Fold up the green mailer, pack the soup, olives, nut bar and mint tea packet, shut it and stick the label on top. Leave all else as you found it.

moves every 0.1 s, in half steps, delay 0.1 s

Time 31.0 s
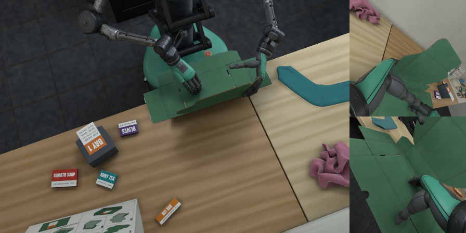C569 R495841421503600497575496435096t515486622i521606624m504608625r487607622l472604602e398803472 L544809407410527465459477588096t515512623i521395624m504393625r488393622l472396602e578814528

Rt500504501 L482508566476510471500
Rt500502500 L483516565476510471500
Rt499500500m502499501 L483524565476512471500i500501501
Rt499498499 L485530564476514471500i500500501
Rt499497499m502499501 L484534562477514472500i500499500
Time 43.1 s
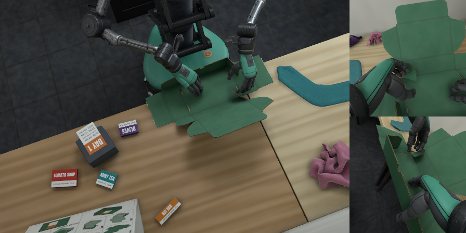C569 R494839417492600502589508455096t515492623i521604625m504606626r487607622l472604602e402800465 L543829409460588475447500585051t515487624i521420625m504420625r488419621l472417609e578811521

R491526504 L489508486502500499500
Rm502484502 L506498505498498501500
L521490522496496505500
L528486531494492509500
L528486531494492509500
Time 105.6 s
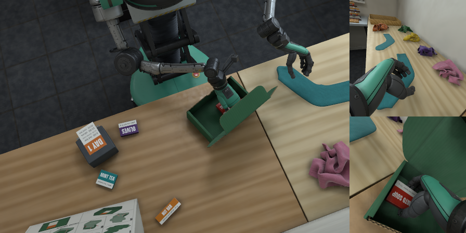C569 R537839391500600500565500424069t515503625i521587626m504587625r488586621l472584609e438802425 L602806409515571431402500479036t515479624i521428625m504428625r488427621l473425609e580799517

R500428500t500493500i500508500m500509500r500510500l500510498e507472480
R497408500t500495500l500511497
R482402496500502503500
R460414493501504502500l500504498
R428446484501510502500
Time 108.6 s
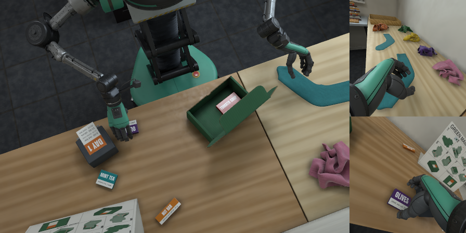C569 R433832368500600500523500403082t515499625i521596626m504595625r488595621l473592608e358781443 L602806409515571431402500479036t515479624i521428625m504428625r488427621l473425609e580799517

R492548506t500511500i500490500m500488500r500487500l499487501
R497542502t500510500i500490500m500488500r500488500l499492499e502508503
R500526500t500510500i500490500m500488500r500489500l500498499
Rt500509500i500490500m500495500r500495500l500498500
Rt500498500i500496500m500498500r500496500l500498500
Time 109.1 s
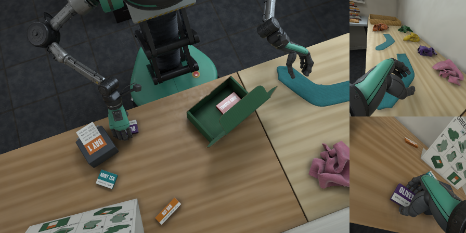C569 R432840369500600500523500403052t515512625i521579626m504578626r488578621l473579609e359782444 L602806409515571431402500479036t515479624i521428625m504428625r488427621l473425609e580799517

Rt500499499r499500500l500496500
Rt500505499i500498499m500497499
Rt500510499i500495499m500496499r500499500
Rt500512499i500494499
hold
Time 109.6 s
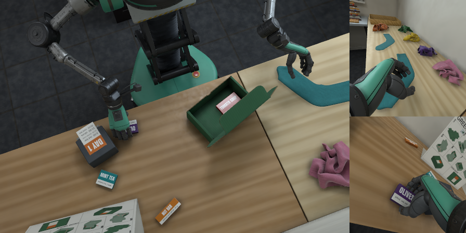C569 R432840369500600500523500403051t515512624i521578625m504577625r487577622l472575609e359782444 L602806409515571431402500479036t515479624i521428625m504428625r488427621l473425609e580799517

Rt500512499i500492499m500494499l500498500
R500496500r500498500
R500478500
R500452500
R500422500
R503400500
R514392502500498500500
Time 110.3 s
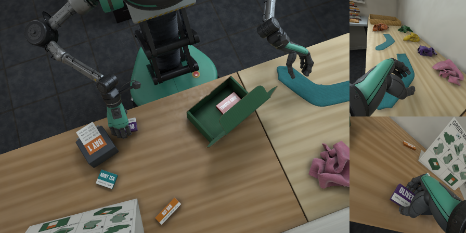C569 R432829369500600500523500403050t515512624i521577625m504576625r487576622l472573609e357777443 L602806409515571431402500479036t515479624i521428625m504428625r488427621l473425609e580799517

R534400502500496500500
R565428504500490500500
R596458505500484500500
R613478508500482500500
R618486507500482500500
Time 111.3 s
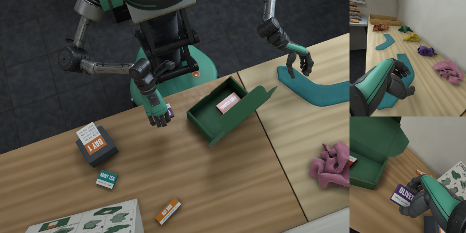C569 R475810372499600501545501411050t515512624i521577625m504576625r487576622l472573609e393794420 L602806409515571431402500479036t515479624i521428625m504428625r488427621l473425609e580799517

R614514510499482498500
R612520509499482498500
R612524509499482498500
R608524507499482498500
R600524507499484498500e574492492
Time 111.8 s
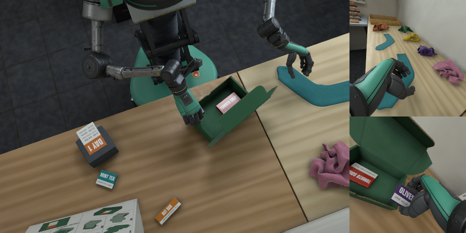C569 R501814374499600500557501418050t515512624i521577625m504576625r487576622l472573609e411796417 L602806409515571431402500479036t515479624i521428625m504428625r488427621l473425609e580799517

R579518506499488498500
R554512505499492498500
R527506502
R508502501502498499500
hold
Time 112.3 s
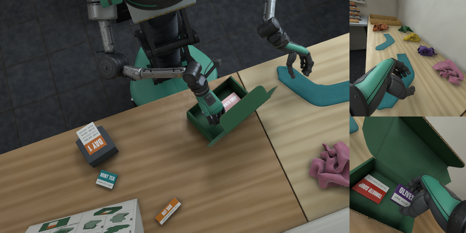C569 R519818376499600500565500424050t515512624i521577625m504576625r487576622l472573609e425794416 L603806409515571431402500479036t515479624i521428625m504428625r488427621l473425609e580799517

hold
R499500498499500498500
hold
hold
R497514502
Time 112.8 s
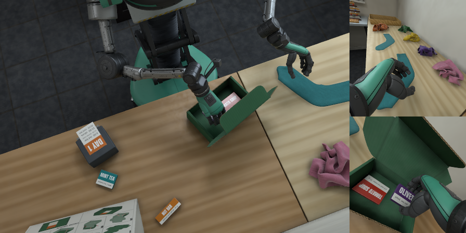C569 R519818375500600500565500424050t515512624i521577625m504576625r487576622l472573609e425795416 L602806409515571431402500479036t515479624i521428625m504428625r488427621l473425609e580799517

R495534504
R495558504
R498570501
R498572501
R498562501
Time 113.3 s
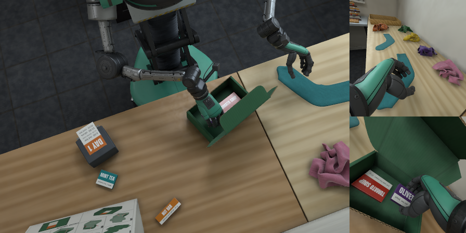C569 R518830376500600500565500424050t515512624i521577625m504576625r487576622l472573609e423799419 L602806409515571431402500479036t515479624i521428625m504428625r488427621l473425609e580799517

R500546500
R500530500
R500514500
hold
R500500500
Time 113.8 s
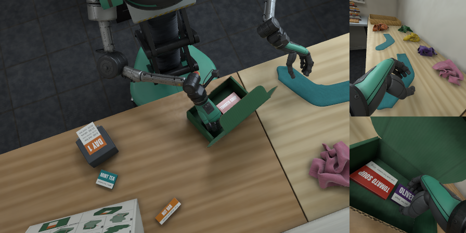C569 R518839376500600500565500424050t515512624i521577625m504576625r487576622l472573609e422802421 L602806409515571431402500479036t515479624i521428625m504428625r488427621l473425609e580799517

hold
hold
R500496500t500506500i500497500m500498500 L500476500
Rt501500500i500499500m500499500r500499500 L500454500
Rt500499500i500501500m500501500r500501500l500501500 L500442500
R498498501500502500500t500499500i500502500m500502500r500502500l500502500 L499450498
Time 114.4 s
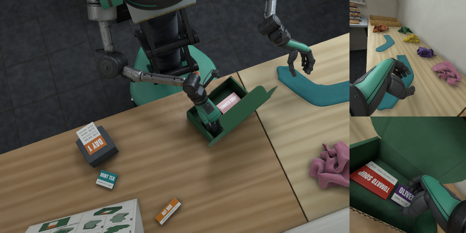C569 R518839376500600500565500424053t516510624i521577625m504577625r487576622l472573609e422802421 L602799409515571431402500479036t515479624i521428625m504428625r488427621l473425609e581797515

R500478503t499499500i500503500m500503500r500503500l500503500 L500470500
R501454502t500498500i500503500m500503500r500504500l500504500 L500488500
R500422500t500493500i500509500m500510500r500511500l500513500
R497402500t500495500r500510500l501512500e502468473
R480394490500502500500t499498500i500506500e493462470
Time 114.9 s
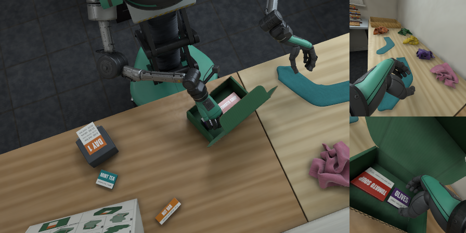C569 R518826376500600500565500424067t516504624i521586625m503587626r487587622l472586609e423798418 L602795409515571431402500479036t515479624i521428625m504428625r488427621l473425609e581797513

R458406477500504500500
R432432459500504500500
R415456449502506499500
R403470443502506499500l500501500
R401472444500506500500
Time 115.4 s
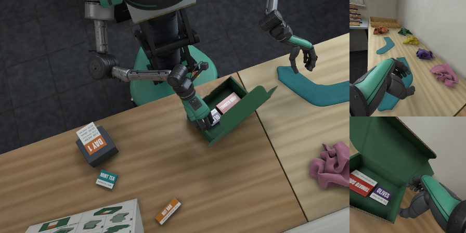C569 R501809366501600500561499421069t515505624i521588625m503588626r487589622l473589609e412792414 L602795409515571431402500479036t515479624i521428625m504428625r488427621l473425609e581797513

R401472441500508500500
R403472443501508502500l499502500
R403472443501508502500
R403472443500506500500
R403472443500506500500e450474503
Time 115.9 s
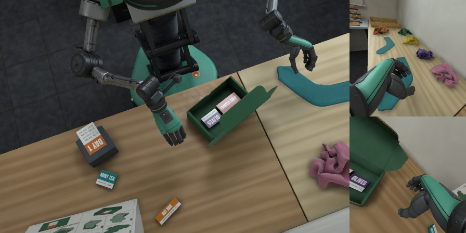C569 R477802352501600500556500417069t515505624i521588625m503588626r487589622l473590609e398788414 L602795409515571431402500479036t515479624i521428625m504428625r488427621l473425609e581797513

R401472441500508500500e454472502
R403470443498508501500
R403472443500508500500
R403472443500506500500
R403472443500506500500
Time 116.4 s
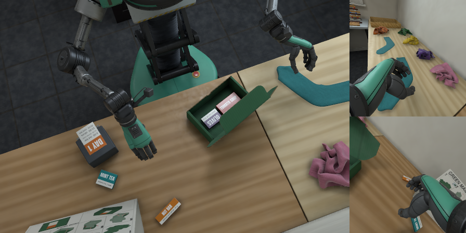C569 R452795337501600500551500414069t515505624i521588625m503588626r487589622l473589609e389782415 L602795409515571431402500479036t515479624i521428625m504428625r488427621l473425609e581797513

R403470443498508501500
R404472445500508500500
R407472445501508502500
R412474449501506502500
R430478460498504501500
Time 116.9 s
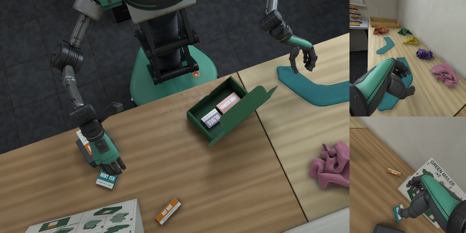C569 R429788323501600501546501411069t515505624i521588625m503588626r487589622l473589609e387775413 L602795409515571431402500479036t515479624i521428625m504428625r488427621l473425609e581797513

R451486471498504501500
R475494486
hold
hold
hold
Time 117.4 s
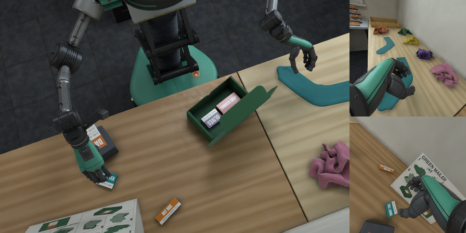C569 R422787319500600500544500410069t515505624i521588625m503588626r487589622l473589609e387772412 L602795409515571431402500479036t515479624i521428625m504428625r488427621l473425609e581797513

R500498500 B501498504
B505492517
B510484536
B515476553
B518471564
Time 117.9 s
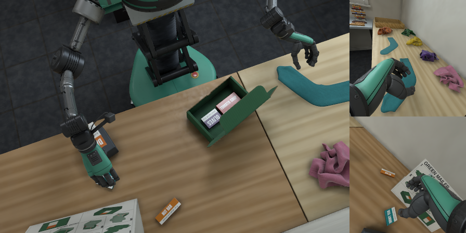C569 R434786312500600500552500414069t515505624i521588625m503588626r487589622l473589609e391772401 L606795416521571432405500470036t515479624i521428625m504428625r488427621l473425609e576797518

B520469569
B520471567
B517475558
B512482543
B506490524
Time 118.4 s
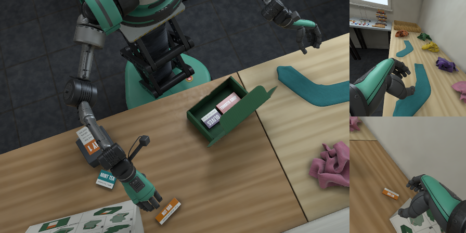C569 R467787295500600501569500427069t515505624i521588625m503588626r487589622l473589609e406772374 L613795433534571438413500451036t515479624i521428625m504428625r488427621l473425609e562797528

hold
hold
hold
hold
L500500497
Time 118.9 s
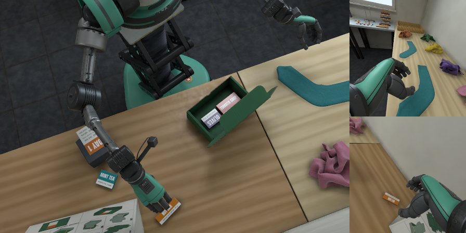C569 R469786295500600500570500428069t515505624i521588625m503588626r487589622l473589609e407772373 L613795435535571439413500450036t515479624i521428625m504428625r488427621l473425609e561797529

hold
hold
hold
R500502500 L500502500e495510496
R500516500e509524498 L500514497e472558473
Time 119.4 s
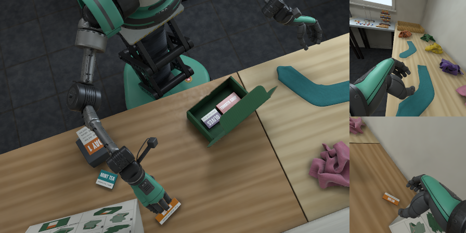C569 R469786295500600500570500428069t515505624i521588625m503588626r487589622l473589609e407772373 L613795435535571439413500450036t515479624i521428625m504428625r488427621l473425609e561797528

R502536499501500502500e515550496 L500534497e448608447
R502552499e518570494 L500550500e431638427
R500550497e514574492 L502550499e426634418
R500536500e512566493 L500536500e427614409
R497514502499500498500e511544494 L500516503e427582409
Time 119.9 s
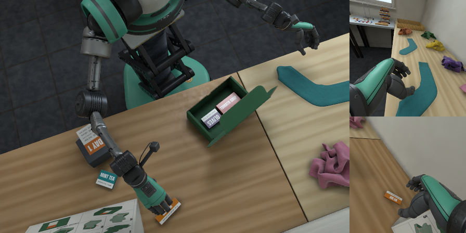C569 R469798294499600501570501428069t515505624i521588625m503588626r487589622l473589609e410788372 L613806435534571439413499450036t515479624i521428625m504428625r488427621l473425609e545827511

R497496502e509518498 L498498504e442542429
Le468512464
R500498503
hold
hold
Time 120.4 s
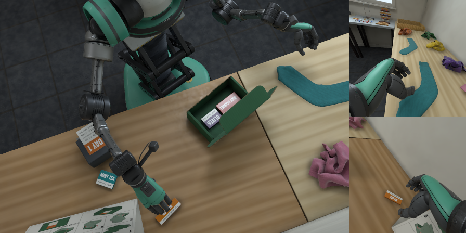C569 R469797295500600500570500428069t515505624i521588625m503588626r487589622l473589609e411790372 L613806435535571439413500450036t515479624i521428625m504428625r488427621l473425609e538832502

R504520495
R504538489
R508562484
R510576477
R514592475
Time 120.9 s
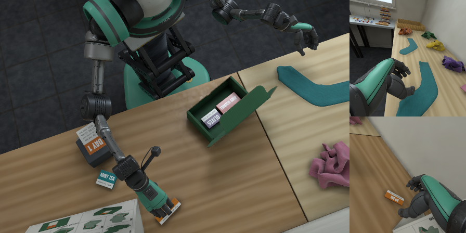C569 R470806292500600500570500428069t515505624i521588625m503588626r487589622l473589609e412792372 L613806435535571439413500450036t515479624i521428625m504428625r488427621l473425609e538832502

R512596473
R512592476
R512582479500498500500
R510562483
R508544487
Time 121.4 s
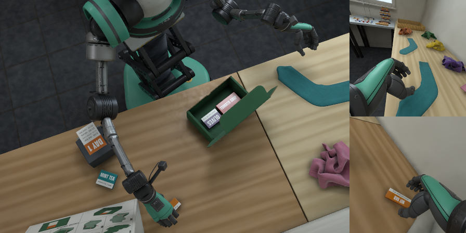C569 R473828286500600501570501429069t515505624i521588625m503589626r487589622l473589609e416797374 L613806435535571439413500450036t515479624i521428625m504428625r488427621l473425609e538832502

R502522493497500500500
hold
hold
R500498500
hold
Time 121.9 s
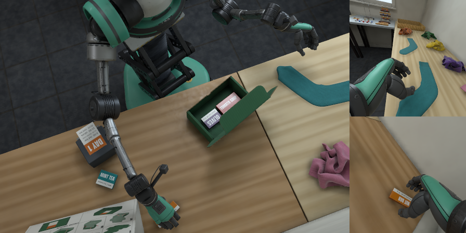C569 R473832285500600500570500429069t515505624i521588625m503588626r487589622l473589609e418797374 L613806435535571439413500450036t515479624i521428625m504428625r488427621l473425609e538832502

hold
hold
R496498485496508505500
R491500472493514508500
R490500463492516509500
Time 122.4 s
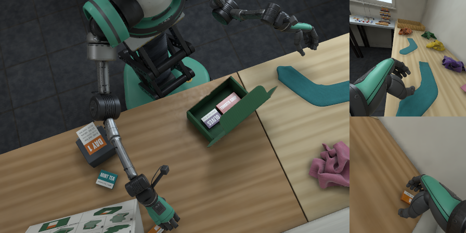C569 R473832282497600498567500426069t515505624i521588625m503589626r487589622l473589609e420796374 L613806435535571439413500450036t515479624i521428625m504428625r488427621l473425609e538832502

R490502467492514509500
R494500479495510506500
hold
hold
hold
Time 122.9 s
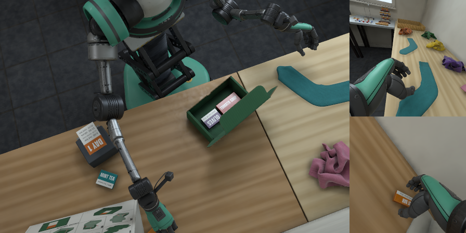C569 R471832277493600495561500421069t515505624i521588625m503588626r487589622l473589609e423794373 L613806435535571439413500450036t515479624i521428625m504428625r488427621l473425609e538832502

R495516496500494500500t500506500i500495500m501494500r500495500l500496500
R492532493500490500500t500511500i500489500m501489500r500489500l500490500
R495540494500492500500t500512500i500488500m500488500r500488500
R499534496t500511500i500488500m500488500r500488500l500495498
R500522500t500510500i500488500m500487500r500488500l500493499
Rt500509500i500489500m500492500r500489500l500489500
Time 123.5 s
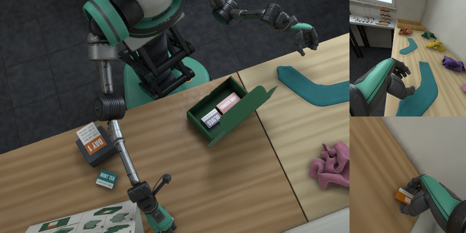C569 R470839276493600495565500424043t515517624i521575626m504575626r487576622l473579609e424794373 L613806435535571439413500450036t515479624i521428625m504428625r488427621l473425609e538832502

Rt500505500i500494500m500494500r500494500l500495500
Rt500502499i500499499m500499499r500499499l500494500
Rt500507498i500498499m500498499r501498499l500495500
Rt500512497i500496498m500498498
R500500500m500497499r500499500
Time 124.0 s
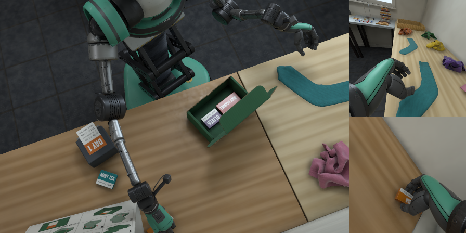C569 R470840276493600494565500424033t515521624i521568625m504569626r487569622l473567609e424794373 L613806435535571439413500450036t515479624i521428625m504428625r488427621l473425609e538832502

Rt500512498i500494499m500495499l500498500
hold
R500496500
R500476500r500498499
R500450500
R500416500
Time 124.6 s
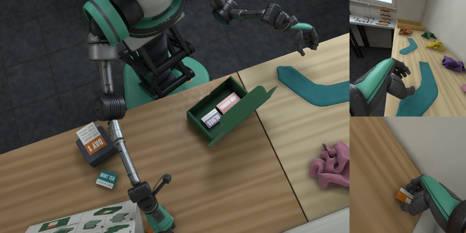C569 R470838276493600494565500424032t516521624i521568625m504568626r487569622l473564609e424793372 L613806435535571439413500450036t515479624i521428625m504428625r488427621l473425609e538832502

R500398503
R503390518
R510402540
R518434571
R526468598t499512498i499494499r501499500
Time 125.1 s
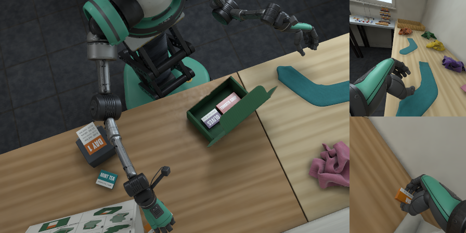C569 R472814281493600494565500424032t516521624i521568625m504568626r487569621l473564609e419792372 L613806435535571439413500450036t515479624i521428625m504428625r488427621l473425609e538832502

R529492613e445550526
R530496617
R530498617
R532496616
R533498615
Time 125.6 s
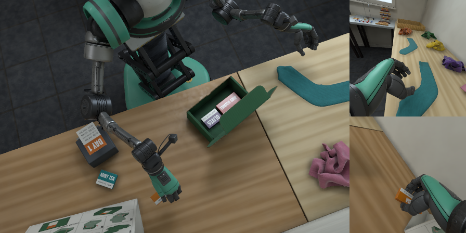C569 R479811309493600493565499424032t515521624i521568626m504568626r488569622l473564609e408802378 L613806435535571439413500450036t515479624i521428625m504428625r488427621l473425609e538832502

R536498615
R542500613
R548500611
R557504607
R564504602
